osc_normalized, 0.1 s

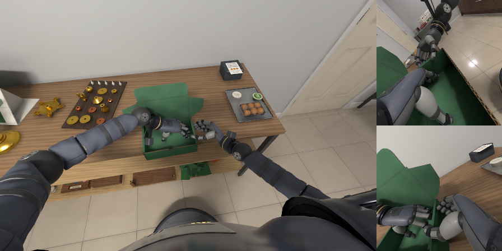R 489 -113 867, 28 89 -35, 95 -30 0, 53, tips 31 12 124, 21 80 125, 4 80 125, -12 81 122, -28 83 109. L 497 -19 819, 2 -9 -100, -3 100 -9, 96, tips 15 10 122, 21 -104 125, 4 -107 125, -12 -107 122, -28 -104 102. Base. Head -10 55. Camera 117 -13 1462, 57 -10 -82, -17 -98 0

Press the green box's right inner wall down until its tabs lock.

[-0.001, 0.000, 0.039, 0.027, 0.076, 0.004, -1.00, -0.008, -0.066, -0.030, 0.000, 0.070, -0.012, 0.000, 0.050, 0.000, 0.000, 0.045, 0.000, -0.001, 0.036, -0.018, 0.000, 0.000, 0.000, 0.000, 0.000, 0.000, -1.00, 0.000, 0.000, 0.000, 0.000, 0.000, 0.000, 0.000, 0.000, 0.000, 0.000, 0.000, 0.000, 0.000, 0.000, 0.000, 0.000, 0.000, 0.001, 0.000, 0.000]
